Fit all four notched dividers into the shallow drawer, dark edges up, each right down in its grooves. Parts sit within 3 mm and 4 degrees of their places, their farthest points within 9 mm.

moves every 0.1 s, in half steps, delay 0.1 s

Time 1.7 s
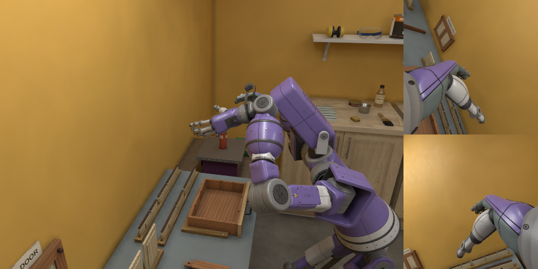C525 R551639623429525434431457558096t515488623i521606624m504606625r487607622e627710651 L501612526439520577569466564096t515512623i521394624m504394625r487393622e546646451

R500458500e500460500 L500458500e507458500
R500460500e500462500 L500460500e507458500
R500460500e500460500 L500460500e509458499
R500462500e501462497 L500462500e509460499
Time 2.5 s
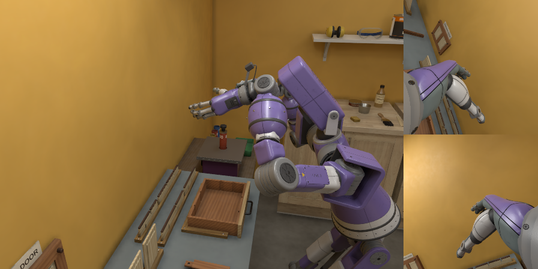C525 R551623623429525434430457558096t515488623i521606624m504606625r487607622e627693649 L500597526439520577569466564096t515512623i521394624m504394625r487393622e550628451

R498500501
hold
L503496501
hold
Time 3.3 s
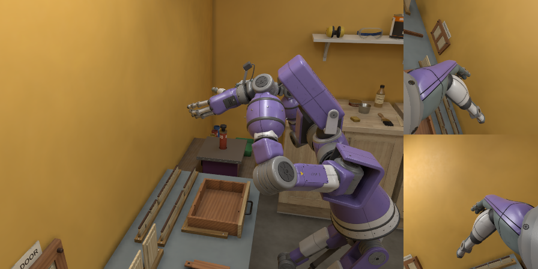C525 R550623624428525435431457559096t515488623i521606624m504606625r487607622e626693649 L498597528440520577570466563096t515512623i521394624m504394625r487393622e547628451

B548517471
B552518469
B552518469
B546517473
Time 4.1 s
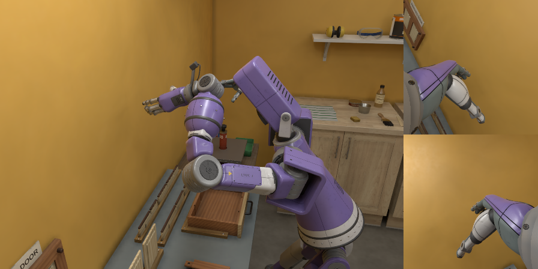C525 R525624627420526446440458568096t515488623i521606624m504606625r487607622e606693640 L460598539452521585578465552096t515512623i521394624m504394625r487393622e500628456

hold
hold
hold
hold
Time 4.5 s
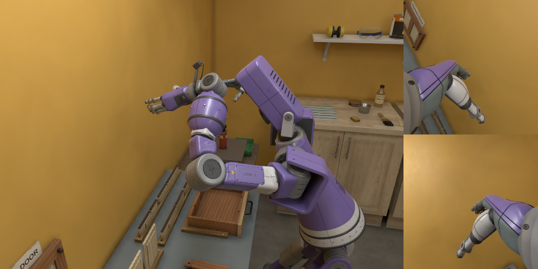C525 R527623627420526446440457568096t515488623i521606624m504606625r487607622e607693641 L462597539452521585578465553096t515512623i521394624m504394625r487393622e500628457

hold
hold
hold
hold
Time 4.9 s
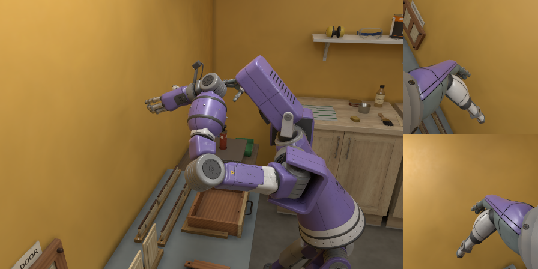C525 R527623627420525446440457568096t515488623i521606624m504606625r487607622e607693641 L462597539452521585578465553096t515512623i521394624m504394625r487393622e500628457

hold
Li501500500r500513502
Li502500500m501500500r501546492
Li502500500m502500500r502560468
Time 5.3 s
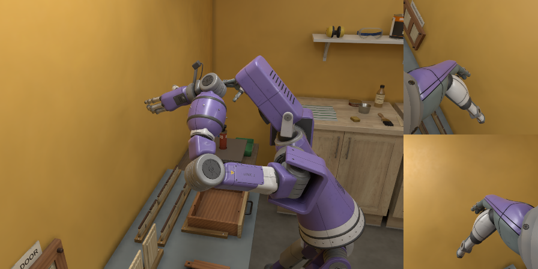C525 R527623627420526446440457568096t515488623i521606624m504606625r487607622e607693641 L462597539452521585578465553096t515512623i522395624m504394625r488403623e500628457

Lr502548450
Lr502520459
hold
Lr500501493
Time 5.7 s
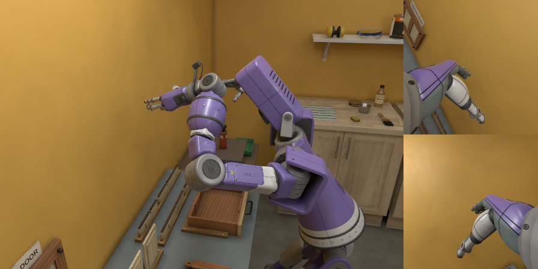C525 R527623627420526446440457568096t515488623i521606624m504606625r487607622e607693641 L462597539452521585578465553096t515512623i523394624m506394625r490461573e500628457

Lr500499495
hold
Ri501500500r500487501
Ri502500500m501500500r500460494
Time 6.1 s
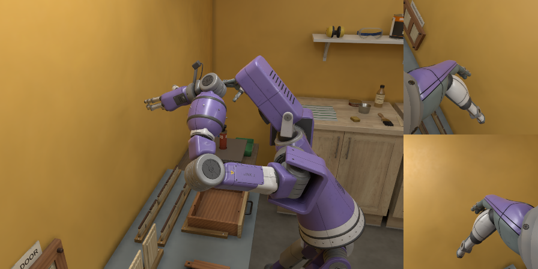C525 R527623627420526446440457568096t515488623i521606624m504606625r487606622e607693641 L462597539452521585578465553096t515512623i523394624m506394625r490460567e500628457

Ri502500500m502500500r502440468
Rm502500500r503451451
Rr503478454
hold
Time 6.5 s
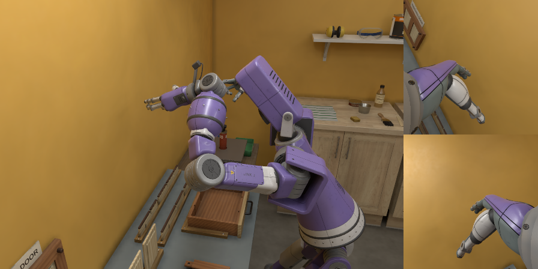C525 R527623627420526446440457568096t515488623i523606624m506606625r490541582e607693641 L462597539452521585578465553096t515512623i523394624m506394625r490460567e500628457

hold
R500502500t500501500i500497501m500499500 Lt500499500i500503501m500501500
R500504500t500506501i500490501m500493500 Lt500494501i500510501m500507500
Rt500511501i500486501m500488500 Lt500489501i500514501m500512500
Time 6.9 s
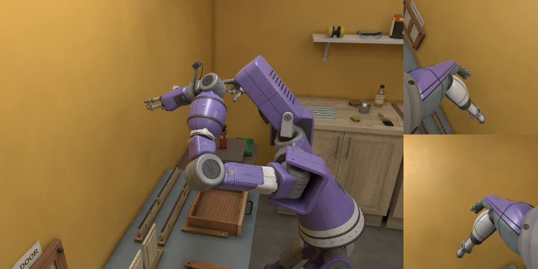C525 R527623627420526446440457568096t515489623i523604625m506606625r490540566e607693641 L462597539452521585578465553096t515511623i523396625m506395625r490460567e500628457

Rt500515501i501488500m500488500 Lt500485501i501512500m500512500
Rt500513500i501489500m500488500 Lt500488500i501511500m500512500
Rt500512500i500489500m500488500 Lt500488500i500511500m500512500
Rt500513500i500489500m500488500 Lt500487500i500511500m500512500
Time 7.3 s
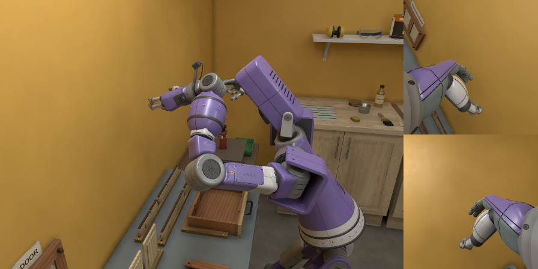C525 R527624627420526446440457568068t515505624i524586626m506590625r490540566e607694640 L462597539452521585578465553068t515495624i524414626m506411625r490460567e500628457

Rt500513500i500489500m500488500 Lt500487500i500511500m501512500
R498500501t500511500i500488500m500488500 Lt500489500i500512500m501512500
R496502501t500509500i500494500m500489500 Lt500491500i500506500m500511500
R489506502499498498500t500502500i500495500m500495500 Lt500498500i500505500m500505500
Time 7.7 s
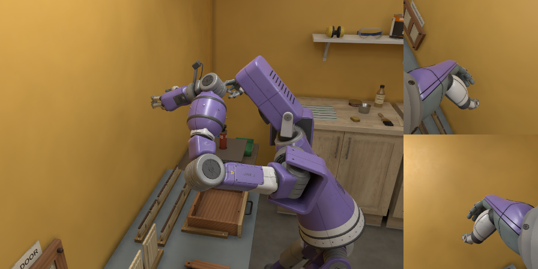C525 R527624627420525446440457568038t515520624i524572626m506574625r490540566e607693640 L462597539452521585578465553038t515480624i524428626m507426625r490460567e500628457

R483510507496498498500t500503500m500496500e486504500 Lt500497500m500504500
R477512508495498496500t500501500m500499500e479504501 Lt500499500m500501500
R468514506495496496500t501510498i499495498m500494498r500500498e478504503 Lt501490498i499505498m500506498r500500498
R462518508496494493500t500502500i500500499m500499500r500500499e478502503 Lt500498500i500500499m500501500r500500499
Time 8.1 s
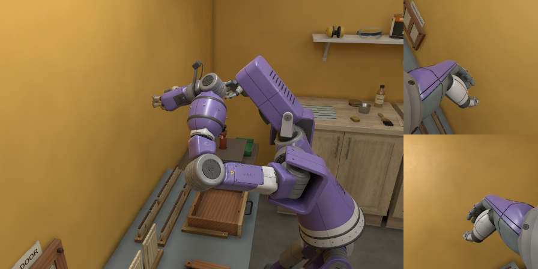C525 R523626628422526444438460568030t515523624i524568626m506569625r490540566e604694640 L462597539452521585578465553030t515477624i524432626m506431625r490460566e500628457

R455524508495494492500i500501500e474504500 Li500499500
R448528505495494492500r500500501e469504501 Lm500498501r500500501
R441534501496494491500e465506501
R436538497496492491500e462504501
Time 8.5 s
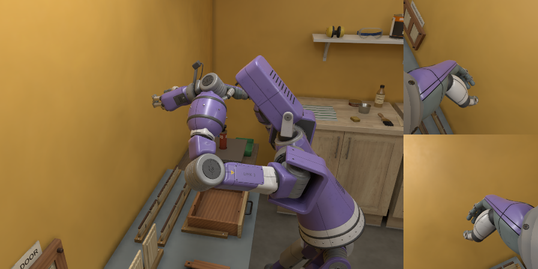C525 R512632629426528439432467566028t515525624i524568625m506568625r490540566e598695641 L462597539452521585578465553028t515475624i524432625m507432625r490460566e500628456

R428542492497492488500e460502500
R425548487499492484500e458498501
R420554480501490483500e454498499
R418560473502490482500e451498498
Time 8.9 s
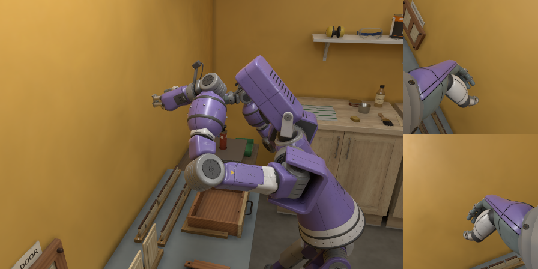C525 R497642626434535433425475561028t515525624i524568625m506568625r490540566e590695641 L462597539452521585578465553028t515475625i524432625m507432625r490460566e500628457

R416564467507490481500e451494498
R416570459510488479500e450490500
R420574454512488478500e448488498
R425578451516490477500e450488497
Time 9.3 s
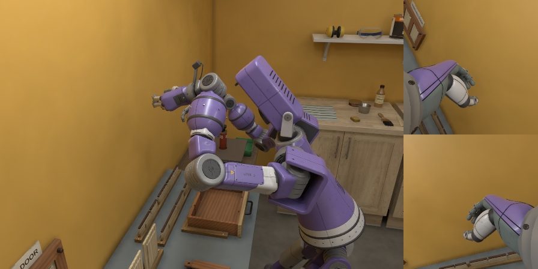C525 R479657618447548430417484553028t515525624i524568625m506568625r490540566e579694640 L462597539452521585578465553028t515475625i524432625m507432625r490460566e500628457

R428584449521490477500e452484496
R434588450523488477500e452480496
R442590452526488478500e453478495
R451590458529490479500e456478495
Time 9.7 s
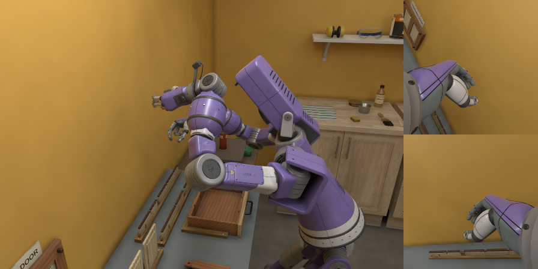C525 R465676607463566435410491543028t515525624i524568625m506568625r490540566e568690639 L462597539452521585578465553028t515475625i524432625m507432625r490460566e500628457

R458586465532492479500e459476496
R466586474532492479500e459474496
R472584483535490480500e463472495
R478580493536492481500e466472496
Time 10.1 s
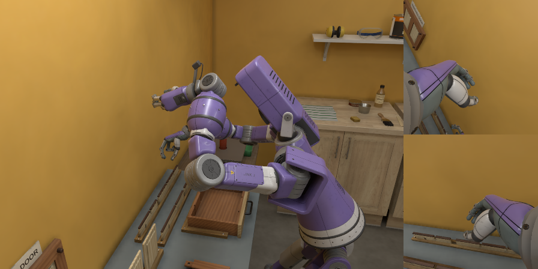C525 R457696600478585451406496535028t515525624i524568625m506568625r490540566e558685638 L462597539452521585578465553028t515475625i524432625m507432625r490460566e500628457

R483574504537492483500e471472495
R488570515538494485500e473472496
R493558522534494487500e476472496
R496554527533494488500e479474497
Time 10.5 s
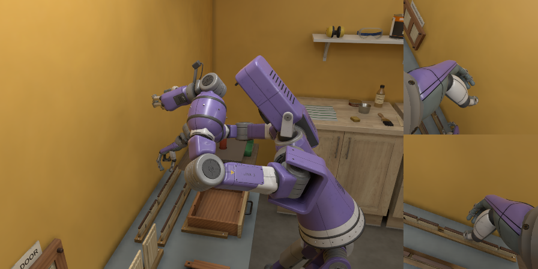C525 R454712603491597476404499529028t515525624i524568625m506568625r490540566e551679637 L462597539452521585578465553028t515475625i524432625m507432625r490460566e500628457

R496544531531496489500e481476496
R499536534531496489500e483478497
R500530536528496491500e484480498
R499524534524498494500e489482498
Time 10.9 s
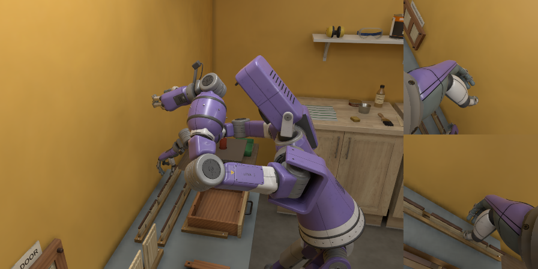C525 R454722611500600500403500525028t515525624i524568625m506568625r490540566e547673636 L462597539452521585578465553028t515475625i524432625m507432625r490460566e500628456

R501518531520500494500e489484498
R500512526517500496500e492486498
R501510521512498497500e494492499
R500504514508498497500e497494499
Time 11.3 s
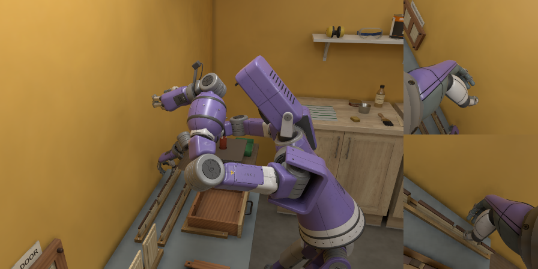C525 R454725618503599514403500524028t515525624i524568625m506568625r490540566e545670636 L462597539452521585578465553028t515475625i524432625m507432625r490460566e500628457

hold
R501500502502500499500
hold
hold
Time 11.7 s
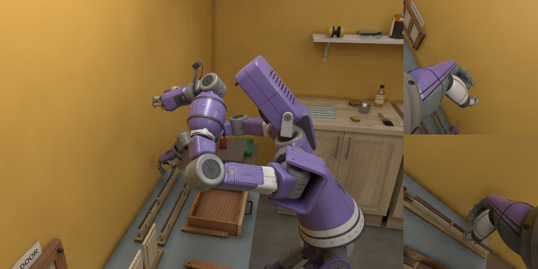C525 R454726619504599517403500524028t515525624i524568625m506568625r490540566e545669635 L462597539452521585578465553028t515475625i524432625m507432625r490460566e500628456

R500520500
R500540500
R501550502
R499550503
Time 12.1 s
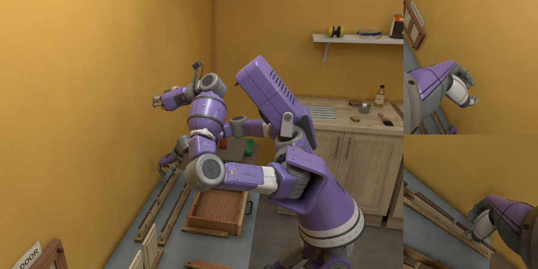C525 R454731619504599517403500524028t515525624i524568625m506568625r490540566e545671635 L462597539452521585578465553028t515475625i524432625m507432625r490460566e500628457

R501546502501500502500
R501538502
R500520500
hold
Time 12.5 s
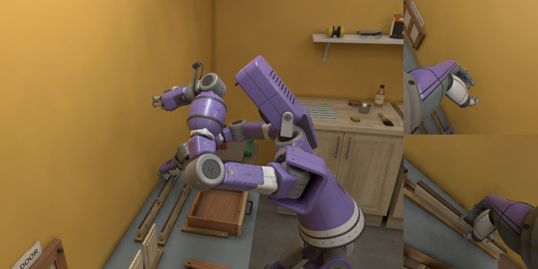C525 R454740620504598517403500524028t515525624i524568625m506568625r490540566e545676633 L462597539452521585578465553028t515475625i524432625m507432625r490460566e500628457

hold
Rt501509500i498495500m498494500
Rt501512500i498491498m498492499
Rt501513499i498490497m499492498
Rt501513498i499490497m500491497
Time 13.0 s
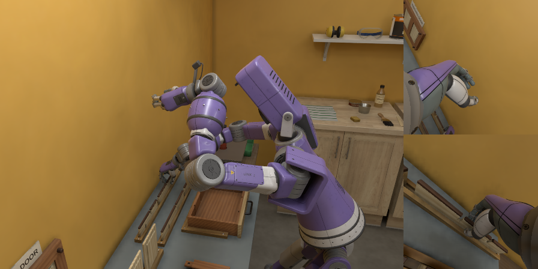C525 R454741620504598517403500524013t516534625i522562624m504562625r490540566e545676633 L462597539452521585578465553028t515475625i524432625m507432625r490460566e500628457

Rt501509498i499492498m500492497
Rt502514496i500492498m500492497
Rt502520493i500492497m500491496
Rt501521492m500491495
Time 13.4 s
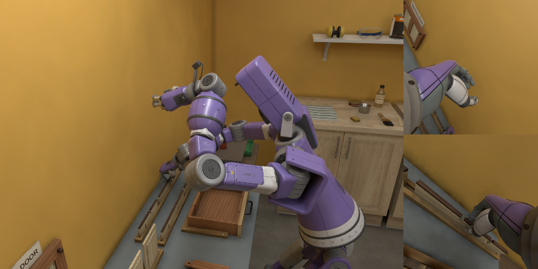C525 R454740620504598517403500524004t516538625i522557623m504557624r490540566e545676633 L462597539452521585578465553028t515475625i524432625m507432625r490460566e500628457

Rt501522492
Rt501522491m501490495
Rt500523490
hold
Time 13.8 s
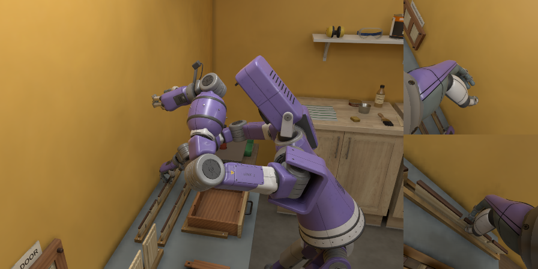C525 R454740620504598517403500523004t516539625i522557623m503557623r490540566e545676633 L462597539452521585578465553028t515475625i524432625m507432625r490460566e500628457

R500498500
R500480500
R500458500e499476510
R498430501e499464513
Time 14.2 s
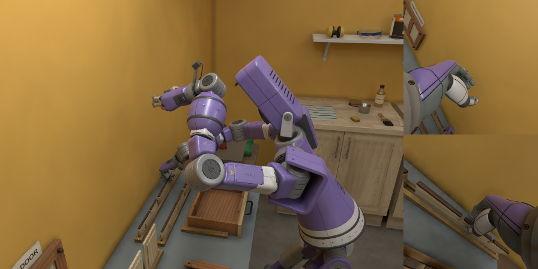C525 R454738620504598517403500523004t516539624i522557623m503557624r490540566e545676633 L462597539452521585578465553028t515475625i524432625m507432625r490460566e500628457

R500416500e500462514
R502430499e499470510
R502456499
R498472501
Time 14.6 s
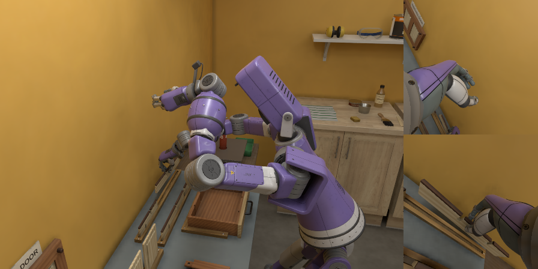C525 R454723620504598517403499524003t516539624i522558623m503557624r490540566e545668636 L462597539452520585578465552028t515475625i524432625m507432625r490460566e500628457

R500484500
R500492500
R500496500
hold
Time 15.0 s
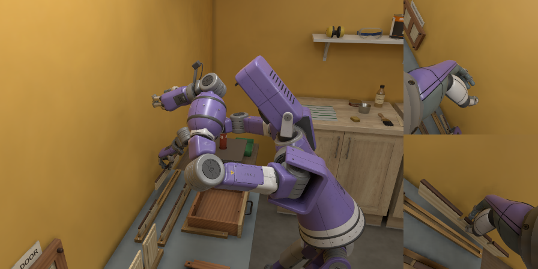C525 R454720620504598517403500524003t516539624i522558623m503557624r490540566e545667637 L462597539452521585578465553028t515475625i524432625m507432625r490460566e500628457

hold
hold
R512500490500486500500
R527500482500468500500
R543500474501450497500
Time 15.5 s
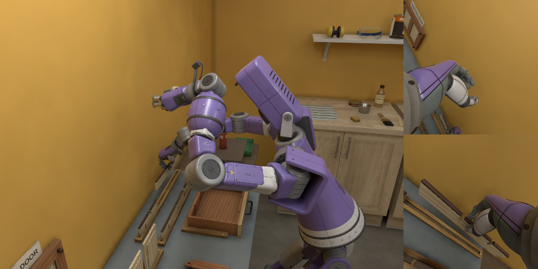C525 R455719619503598517402500520003t516539624i522558623m503557624r490540566e546667637 L462597539452521585578465553028t515475625i524432625m507432625r490460566e500628457

R553500468501436497500
R558500464499430498500e555486533
R561500462499426498500e553484530
R561500462499426498500e546486523
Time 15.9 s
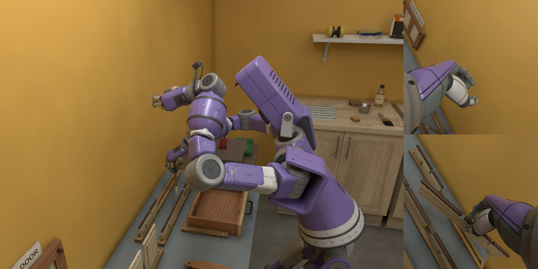C525 R465720613496598518403501475003t516539624i522558623m503557624r490540566e557665644 L462597539452521585578465552028t515475625i524432625m507432625r490460566e500628457

R560500463499428498500
R560500463499426498500
R561502462501424497500
R560500463501426497500
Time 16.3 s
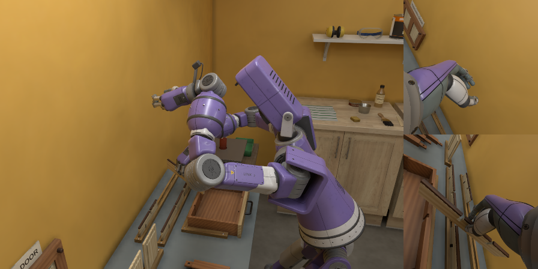C525 R479720604488598514431502428003t516539624i522558623m503557624r490540566e565663649 L462597539452521585578465552028t515475625i524432625m507432625r490460566e500628456

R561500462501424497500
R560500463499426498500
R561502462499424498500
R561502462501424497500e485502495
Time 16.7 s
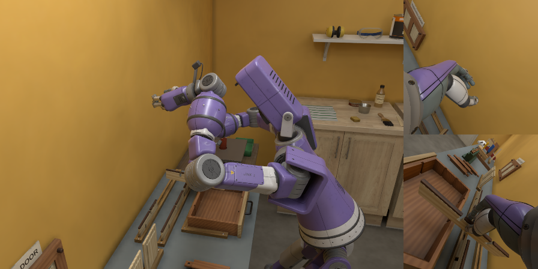C525 R491720597483598506479503402003t516539624i522558623m503557624r490540566e567664649 L462597539452521585578465552028t515475625i524432625m507432625r490460566e500628456

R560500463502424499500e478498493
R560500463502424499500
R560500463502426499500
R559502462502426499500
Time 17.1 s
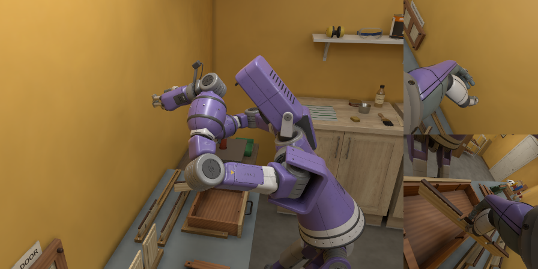C525 R505720589482598497535504406003t516539624i522558623m503557624r490540566e564665648 L462597539452520585578465552028t515475625i524432625m507432625r490460566e500628457

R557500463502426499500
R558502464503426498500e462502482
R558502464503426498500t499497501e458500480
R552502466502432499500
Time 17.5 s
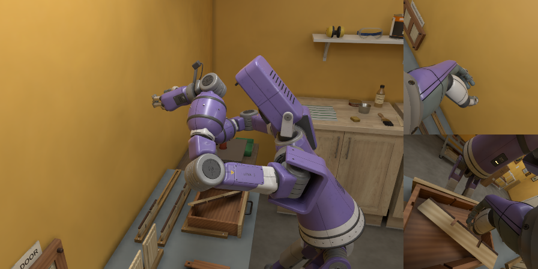C525 R518720580486598490579505439000t515548621i522556623m504551621r490540566e557666644 L462597539452521585578465553028t515475625i524432625m507432625r490460566e500628456

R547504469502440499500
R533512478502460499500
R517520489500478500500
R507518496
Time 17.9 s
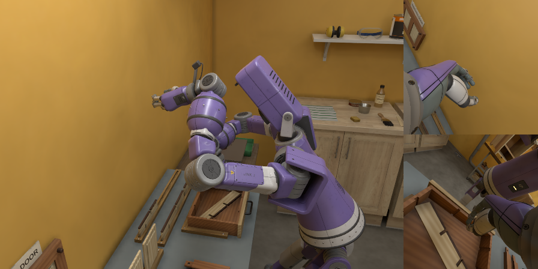C525 R528722574491599486597506478000t514544623i522553622m504549620r490540566e551668640 L462597539452521585578465553028t515475625i524432625m507432625r490460566e500628457

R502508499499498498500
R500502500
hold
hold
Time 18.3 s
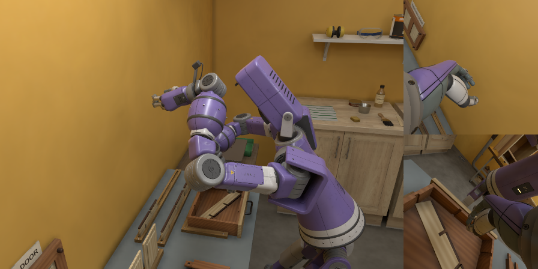C525 R529724574492599485598505482000t514544623i522553622m504549620r490540566e550670639 L462597539452521585578465553028t515475625i524432625m507432625r490460566e500628457

R499502506502506499500t501486502i502511504m501514505
R498504511503514498500t501480502i502516504m501519505
R497508517505520497500t500477501i502520503m502523504
R495508522506524494500t500480500i501518500m502520501
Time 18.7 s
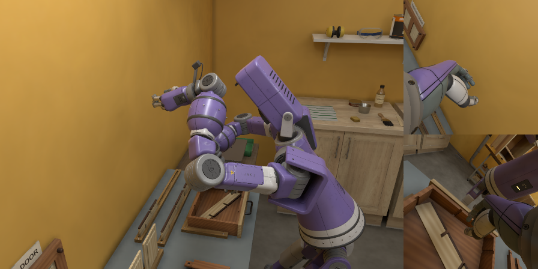C525 R529725575493599487597504476021t515529625i523566625m505565625r490540566e551670640 L462597539452521585578465553028t515475625i524432625m507432625r490460566e500628457

R495508525507526493500t500482500i500517500m501518500
R495510525506526494500i500512500m500512500
R495510525506528494500t500493500e520494513
R496510524507528496500m500502500e517492511
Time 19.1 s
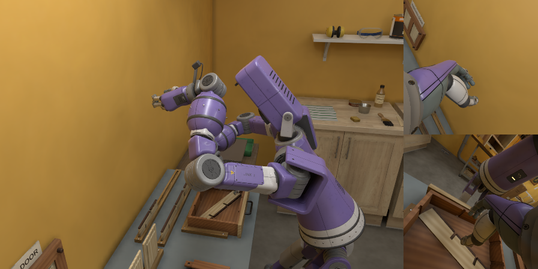C525 R527727581495600493590501457062t515509625i524585626m506585625r490540566e555670642 L462597539452521585578465552028t515475625i524432625m507432625r490460566e500628457

R495510522507526496500
R495512522506524494500
R496516519504520495500
R498518516505516497500
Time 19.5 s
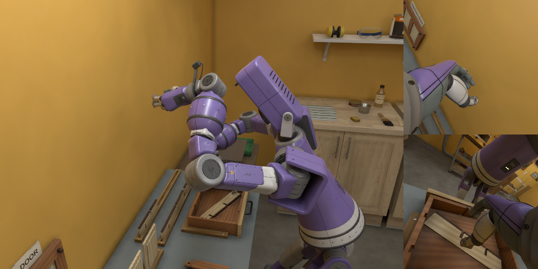C525 R526729586499600498580500440064t515507625i524586626m506586625r490540566e559669645 L462597539452521585578465553028t515475625i524432625m507432625r490460566e500628457

R498516508503510498500
R499514503
R500508500
hold
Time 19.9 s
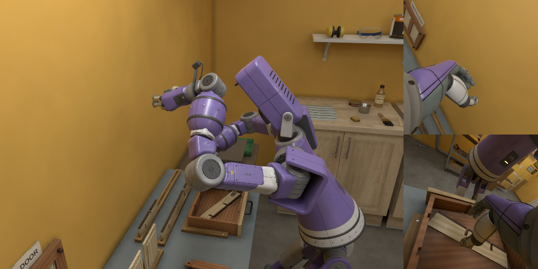C525 R526733588500600500576500436064t515507625i524586626m506586625r490540566e560670645 L462597539452521585578465553028t515475625i524432625m507432625r490460566e500628457

hold
R500518500
R498534501
R498542501
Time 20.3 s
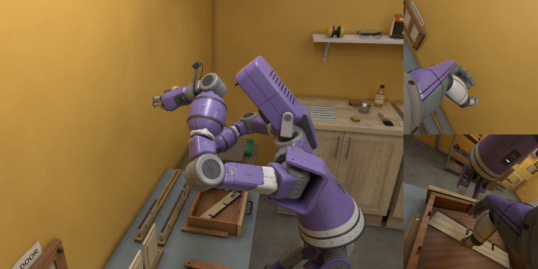C525 R526735588500600500577500436064t515507625i524586626m506586625r490540566e560671645 L462597539452521585578465553028t515475625i524432625m507432625r490460566e500628457

R500544500
R502538499
R500530500
R500524500
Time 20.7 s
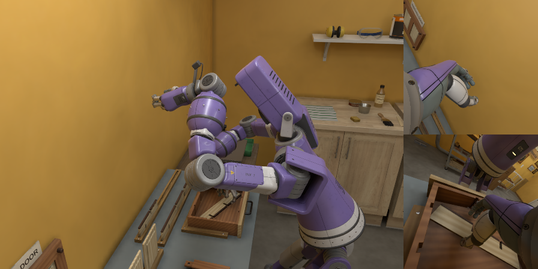C525 R526744588500600500577500436064t515507625i524586626m506586625r490540566e559675643 L462597539452521585578465553028t515475625i524432625m507432625r490460566e500628457

R500518500
R500512500e496498498
R500510500
hold
